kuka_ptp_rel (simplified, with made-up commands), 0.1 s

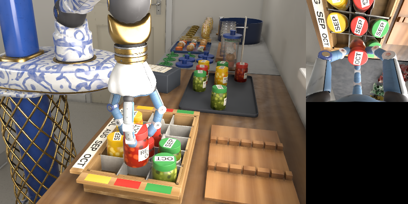R joints 41 64 -34 44 32 78 -41, 449 -503 134, 2 0 -100, 92 -40 1, 42, tips 0 -27 146, 26 16 146, -25 16 146. Torso joints 581. Base. Camera 612 -1012 427, -22 89 -39, 97 24 0

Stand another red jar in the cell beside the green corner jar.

PTP_REL {A1 0.06, A2 0.74, A3 0.31, A4 0.50, A5 0.13, A6 -1.20, A7 -0.23}
GRIP(27.3)
